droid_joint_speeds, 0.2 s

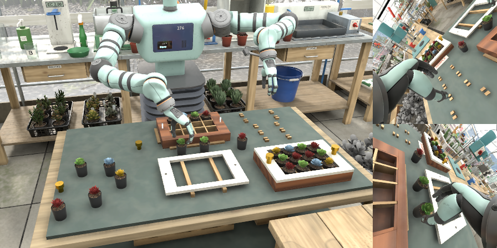R joints 71 34 -51 70 87 -68 16, 634 -69 82, 0 0 -100, 71 71 0, 51, tips 13 8 105, 18 72 106, 3 71 106. L joints 60 86 -48 121 85 -78 78, 501 300 173, 0 0 -100, -100 0 0, 50, tips 13 -8 105, 18 -71 106, 3 -70 105. Torso joints 236. Base. Camera 1617 -262 699, -85 18 -49, 21 98 0

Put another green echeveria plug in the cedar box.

[-0.12, -0.09, -0.03, -0.10, -0.13, 0.17, -0.12, 0.46, 0.001, 0.016, 0.000, 0.000, -0.010, 0.000, 0.000, -0.018, 0.000, 0.00, 0.00, 0.00, 0.00, 0.00, 0.00, 0.00, 0.38, 0.000, 0.000, 0.000, 0.000, 0.000, 0.000, 0.000, 0.000, 0.000, 0.000, 0.000, 0.000, 0.00]
